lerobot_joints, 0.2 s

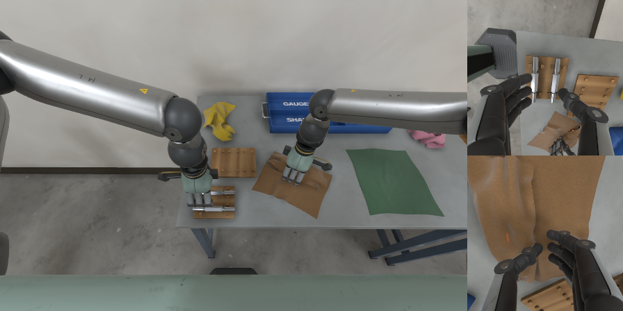R joints 88 40 -110 100 -69 -1 -4, 489 -214 37, -7 3 -100, -89 45 8, 7, tips 0 -13 145, 23 12 147, 0 11 147, -23 12 147. L joints 102 25 -112 128 -71 -6 11, 390 92 120, 7 0 -100, 100 1 7, 43, tips 0 31 145, 23 -30 147, 0 -30 147, -23 -30 147. Torso joints 817. Base. Head 0 54. Camera 128 -1 673, 58 0 -81, 0 -100 0
{"right_j1.pos": 88.2, "right_j2.pos": 40.1, "right_j3.pos": -110.4, "right_j4.pos": 99.8, "right_j5.pos": -69.3, "right_j6.pos": -0.5, "right_j7.pos": -4.3, "right_grip.pos": 5, "right_thumb_x.pos": 0.0, "right_thumb_y.pos": -13.0, "right_thumb_z.pos": 144.8, "right_index_x.pos": 23.0, "right_index_y.pos": 11.7, "right_index_z.pos": 146.6, "right_middle_x.pos": 0.0, "right_middle_y.pos": 11.4, "right_middle_z.pos": 146.7, "right_ring_x.pos": -23.0, "right_ring_y.pos": 11.5, "right_ring_z.pos": 146.6, "left_j1.pos": 102.0, "left_j2.pos": 24.9, "left_j3.pos": -112.0, "left_j4.pos": 128.2, "left_j5.pos": -70.8, "left_j6.pos": -6.1, "left_j7.pos": 11.4, "left_grip.pos": 34, "left_thumb_x.pos": 0.0, "left_thumb_y.pos": 31.0, "left_thumb_z.pos": 145.3, "left_index_x.pos": 23.0, "left_index_y.pos": -29.6, "left_index_z.pos": 147.0, "left_middle_x.pos": 0.0, "left_middle_y.pos": -29.7, "left_middle_z.pos": 146.7, "left_ring_x.pos": -23.0, "left_ring_y.pos": -29.7, "left_ring_z.pos": 146.8, "t1.pos": 816.9, "forward.pos": 0.0, "left.pos": 0.0, "turn_left.pos": 0.0, "pan.pos": 0.0, "tilt.pos": 54.4}

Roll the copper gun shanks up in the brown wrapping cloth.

{"right_j1.pos": 87.7, "right_j2.pos": 39.9, "right_j3.pos": -110.6, "right_j4.pos": 99.3, "right_j5.pos": -68.9, "right_j6.pos": -0.8, "right_j7.pos": -4.6, "right_grip.pos": 6, "right_thumb_x.pos": 0.0, "right_thumb_y.pos": -12.9, "right_thumb_z.pos": 144.9, "right_index_x.pos": 23.0, "right_index_y.pos": 11.7, "right_index_z.pos": 146.4, "right_middle_x.pos": 0.0, "right_middle_y.pos": 11.8, "right_middle_z.pos": 146.6, "right_ring_x.pos": -23.0, "right_ring_y.pos": 11.7, "right_ring_z.pos": 146.4, "left_j1.pos": 101.9, "left_j2.pos": 24.9, "left_j3.pos": -112.0, "left_j4.pos": 128.2, "left_j5.pos": -70.8, "left_j6.pos": -6.1, "left_j7.pos": 11.4, "left_grip.pos": 34, "left_thumb_x.pos": 0.0, "left_thumb_y.pos": 31.0, "left_thumb_z.pos": 145.2, "left_index_x.pos": 23.0, "left_index_y.pos": -29.7, "left_index_z.pos": 146.9, "left_middle_x.pos": 0.0, "left_middle_y.pos": -29.7, "left_middle_z.pos": 146.6, "left_ring_x.pos": -23.0, "left_ring_y.pos": -29.5, "left_ring_z.pos": 146.7, "t1.pos": 816.9, "forward.pos": 0.0, "left.pos": 0.2, "turn_left.pos": 0.0, "pan.pos": -0.2, "tilt.pos": 54.4}
